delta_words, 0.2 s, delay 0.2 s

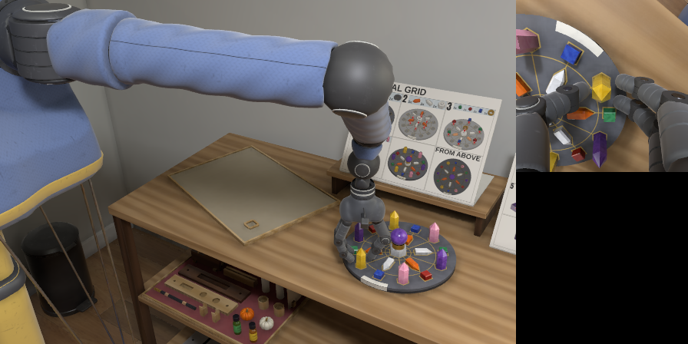R 205 920 1194, -1 100 0, -99 -1 14, 32, tips 0 -28 177, 15 27 178, -15 27 178. Base. Camera 981, -3 48 87, 100 7 0

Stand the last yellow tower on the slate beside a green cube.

R right 3 up 42t500500500i500500500m500500500
